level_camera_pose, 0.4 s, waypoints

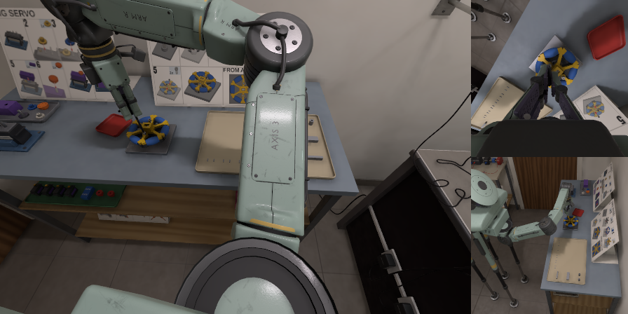R -279 343 426, 0 100 0, -62 0 78, 4. Base. Camera 489, 0 79 62, 100 0 0
R430586357500600500438500578004 B500500500

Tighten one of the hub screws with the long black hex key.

R432586356500600500400500497000 B499499500
